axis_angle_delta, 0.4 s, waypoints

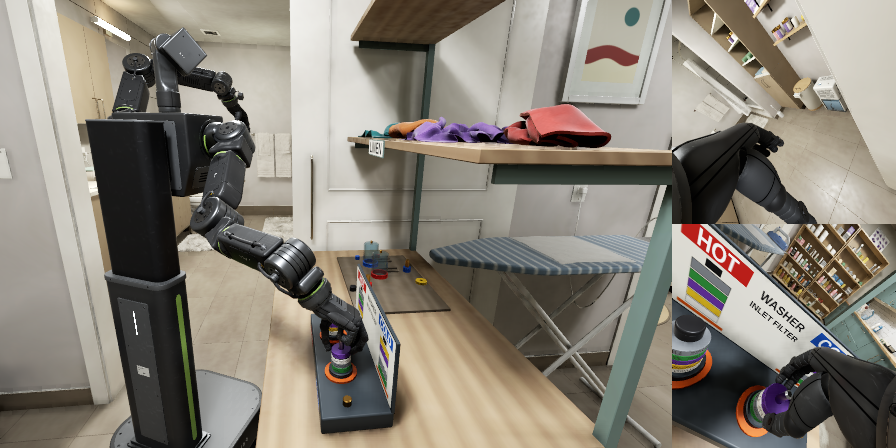R -260 -655 96, 0 0 -100, 31 -95 0, 35, tips 12 13 105, 21 61 105, 5 60 105, -8 35 47, -18 35 43. L 472 32 493, 0 0 -100, -100 0 0, 81, tips 13 10 103, 18 -89 104, 3 -90 105, -11 -90 102, -24 -88 86. Base. Camera -781 -802 493, 92 29 -27, 31 -95 2

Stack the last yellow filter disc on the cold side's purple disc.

right position: 10.7 7.3 4.9; rotation: -0.03 0.00 1.00 8.8; gripper: 6.7; thumb: 0.0 -1.4 0.0; index: -0.1 1.8 0.0; middle: 0.0 1.8 0.0; ring: 0.0 -0.2 0.8; little: 0.0 -0.2 0.6
left position: 0.0 0.1 0.0
base: 0.0 0.0 0.0
